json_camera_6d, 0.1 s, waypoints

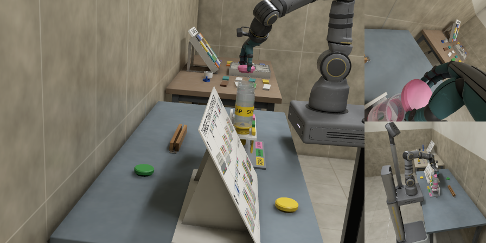R 221 -189 1549, -6 95 29, -14 -30 94, 51, tips 13 6 105, 21 70 105, 5 70 105. Base. Camera 539, 6 -96 -29
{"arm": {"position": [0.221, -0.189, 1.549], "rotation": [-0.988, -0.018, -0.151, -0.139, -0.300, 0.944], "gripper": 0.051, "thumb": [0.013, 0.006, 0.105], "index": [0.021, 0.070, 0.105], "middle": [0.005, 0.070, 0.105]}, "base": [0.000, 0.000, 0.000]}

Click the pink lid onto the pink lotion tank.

{"arm": {"position": [0.223, -0.158, 1.544], "rotation": [-0.976, 0.003, -0.216, -0.207, -0.301, 0.931], "gripper": 0.036, "thumb": [0.015, 0.035, 0.100], "index": [0.019, 0.054, 0.103], "middle": [0.005, 0.055, 0.102]}, "base": [0.001, 0.001, 0.000]}
